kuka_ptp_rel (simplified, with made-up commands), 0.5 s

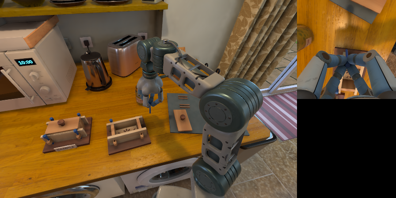R joints -12 -47 8 85 2 88 -124, 412 337 176, 0 0 -100, -100 0 0, 8, tips 0 -12 156, 15 0 156, 0 15 156, -11 0 156. Torso joints 594. Base. Head 21 45. Camera 16 192 623, 66 25 -71, 36 -93 0

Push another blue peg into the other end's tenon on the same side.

PTP_REL {A1 -5.82, A2 0.60, A3 5.66, A4 -5.54, A5 -1.77, A6 -0.35, A7 1.11}
GRIP(0.0)
